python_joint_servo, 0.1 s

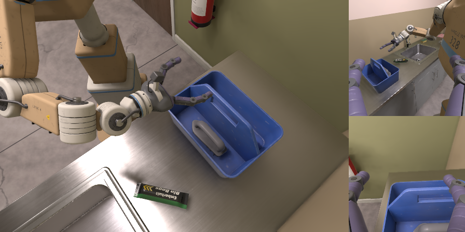R joints -17 47 41 96 -63 23 134, 405 -451 321, 80 56 -22, 56 -82 -10, 116, tips 0 -66 146, 0 66 147. L joints 46 45 -16 118 -61 40 159, 306 103 521, -17 -98 -7, -98 17 -6, 126, tips 0 75 146, 0 -74 147. Torso joints 744. Camera 358 -795 793, -1 44 -90, 100 -5 -3
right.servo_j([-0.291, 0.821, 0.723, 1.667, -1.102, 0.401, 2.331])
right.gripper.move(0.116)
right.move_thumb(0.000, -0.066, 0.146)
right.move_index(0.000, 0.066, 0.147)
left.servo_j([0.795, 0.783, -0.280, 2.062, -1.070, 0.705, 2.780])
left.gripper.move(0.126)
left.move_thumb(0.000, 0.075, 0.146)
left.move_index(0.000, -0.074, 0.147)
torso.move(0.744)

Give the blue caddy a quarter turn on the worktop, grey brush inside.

right.servo_j([-0.234, 0.736, 0.658, 1.805, -1.002, 0.039, 2.480])
right.gripper.move(0.093)
right.move_thumb(0.000, -0.054, 0.149)
right.move_index(0.000, 0.047, 0.150)
left.servo_j([0.795, 0.784, -0.279, 2.063, -1.070, 0.705, 2.781])
